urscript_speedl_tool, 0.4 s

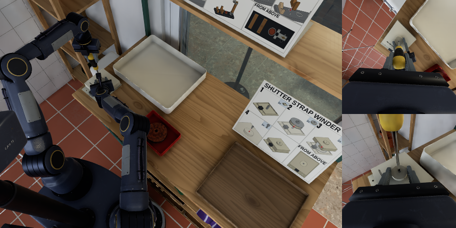R -380 1104 794, -29 49 82, 94 0 33, 44. L -379 936 797, 0 100 0, 100 0 -9, 28. Base. Camera 1157, 0 88 47, 100 0 0

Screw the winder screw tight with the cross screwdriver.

speedl(in_tool([0.000, 0.000, 0.000, 0.00, 0.00, 0.00]), a=5) # right
rq_move(175) # right
speedl(in_tool([0.000, 0.001, -0.026, 0.00, 0.00, -1.33]), a=5) # left
rq_move(255) # left
set_base([0.000, 0.000, 0.000])
